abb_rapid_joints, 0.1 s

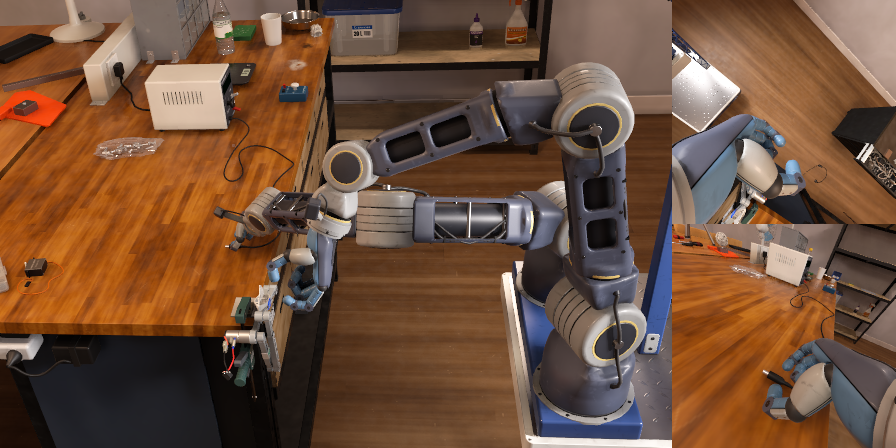R joints -27 73 -63 79 46 23 72, 883 -297 1027, 53 1 -85, 1 -100 0, 14, tips 14 20 90, 14 58 92, 5 36 62, -8 34 55. L joints 22 3 22 109 152 -46 15, 681 211 1302, 88 20 -43, 47 -26 84, 14, tips 14 -20 90, 14 -58 92, 5 -36 62, -9 -34 56. Torso joints 654. Camera 476 1069 2003, 11 -82 -56, -99 -9 -6
T_ROB_R: MoveAbsJ [-26.6,72.9,-63.2,78.9,46.1,23.0,72.5], vmax, fine, tool0;
T_ROB_R: g_MoveTo 14.4;
T_ROB_R: Set_thumb [13.9,20.3,90.2];
T_ROB_R: Set_index [14.1,58.1,91.6];
T_ROB_R: Set_middle [5.0,36.4,62.4];
T_ROB_R: Set_ring [-8.4,33.6,55.5];
T_ROB_L: MoveAbsJ [21.5,2.8,22.5,109.1,151.9,-45.7,15.3], vmax, fine, tool0;
T_ROB_L: g_MoveTo 14.4;
T_ROB_L: Set_thumb [13.9,-20.2,90.2];
T_ROB_L: Set_index [14.1,-58.0,91.6];
T_ROB_L: Set_middle [5.0,-36.4,62.3];
T_ROB_L: Set_ring [-8.7,-33.7,55.5];
Set_torso [654.3];

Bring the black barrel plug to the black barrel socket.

T_ROB_R: MoveAbsJ [-25.1,74.8,-63.0,76.8,46.4,23.2,73.5], vmax, fine, tool0;
T_ROB_R: g_MoveTo 14.6;
T_ROB_R: Set_thumb [14.0,19.6,90.8];
T_ROB_R: Set_index [13.6,58.4,91.8];
T_ROB_R: Set_middle [5.7,36.5,62.6];
T_ROB_R: Set_ring [-8.4,33.5,54.8];
T_ROB_L: g_MoveTo 14.6;
T_ROB_L: Set_thumb [14.0,-19.5,90.8];
T_ROB_L: Set_index [13.6,-58.3,91.7];
T_ROB_L: Set_middle [4.9,-36.5,61.7];
T_ROB_L: Set_ring [-8.7,-33.7,54.9];
